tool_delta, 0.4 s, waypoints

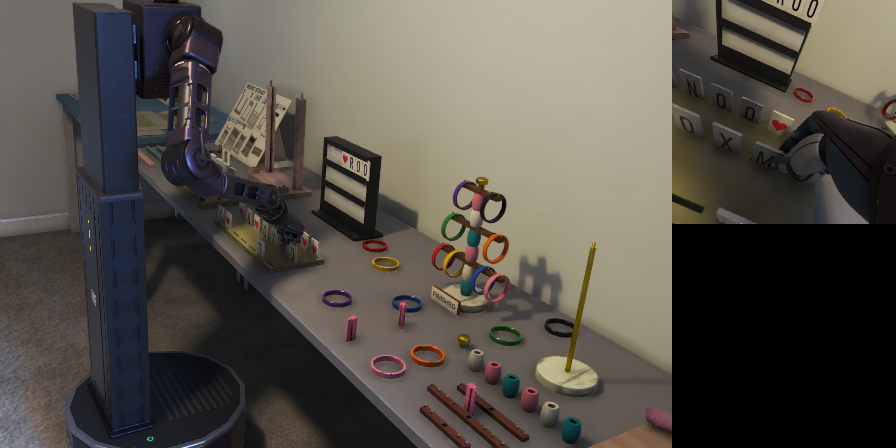R -89 701 1729, -14 94 31, 90 0 43, 0, tips 13 33 105, 14 46 106, 5 36 62, -8 34 56, -18 32 50. Base. Camera 738, 2 35 94, 100 -6 0

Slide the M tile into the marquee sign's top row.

R510500473t501509497i501493497m500500495r500500496l501500497 B500500500
